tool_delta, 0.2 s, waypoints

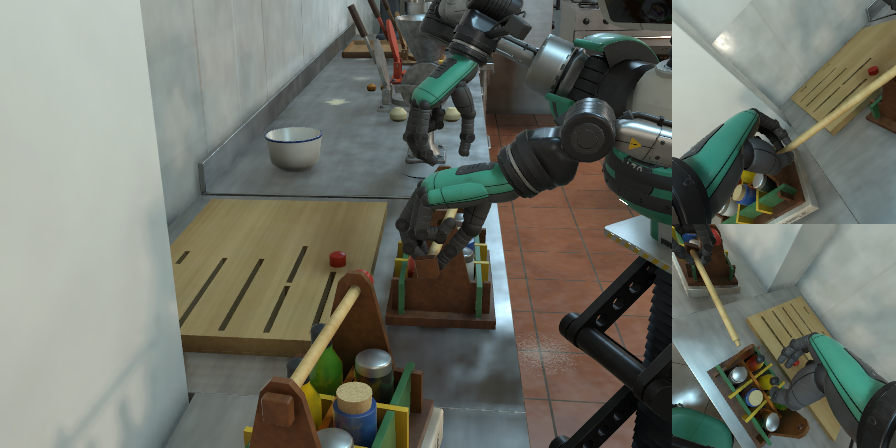R 152 310 1070, 13 99 -2, -95 12 -27, 38, tips 15 20 125, 24 73 125, 7 73 125, -10 40 66, -21 39 59. L 101 348 784, -27 96 8, 90 28 -35, 7, tips 16 -38 125, 21 -61 125, 4 -60 123, -10 -40 66, -21 -39 60. Base. Camera 549, -1 36 93, 100 3 0

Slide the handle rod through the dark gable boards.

R495503518502501519501t501500500i500500500m500499500r500500500l500500500 L491516524499496487493t500486495i500506498m500506498r500500500l500500500 B500500500
